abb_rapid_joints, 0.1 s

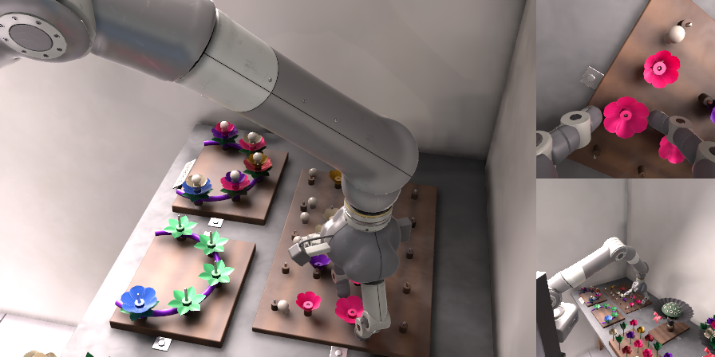R joints 58 57 31 82 -47 59 -108, 568 -380 846, 1 4 -100, 27 96 4, 51, tips 0 -39 176, 30 125 157, 0 36 178, -30 122 159. Torso joints 775. Base. Camera 125 -850 1565, 43 67 -61, 84 -54 0
MoveAbsJ [57.9,56.5,31.2,82.3,-46.6,59.3,-108.3], vmax, fine, tool0;
g_MoveTo 51.3;
Set_thumb [0.0,-38.7,176.1];
Set_index [30.3,124.8,156.7];
Set_middle [0.0,36.0,178.4];
Set_ring [-30.3,122.0,159.4];
Set_torso [775.1];
Set_base [0.0,0.0,0.0];

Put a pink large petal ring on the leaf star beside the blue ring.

g_MoveTo 30.0;
Set_thumb [0.0,-35.6,175.1];
Set_index [30.3,123.8,157.7];
Set_middle [0.0,31.0,177.4];
Set_ring [-30.3,124.9,156.8];
